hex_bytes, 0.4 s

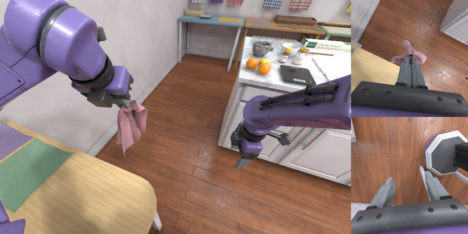R 222 461 267, -1 100 0, -10 0 -100, 66. L -136 240 296, 4 88 47, 100 0 -9, 5. Base. Head 5 45. Camera 1389, 0 71 71, 100 0 0

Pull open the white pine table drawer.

8008008008008008004C98048027FD800800800ED4802800520800800
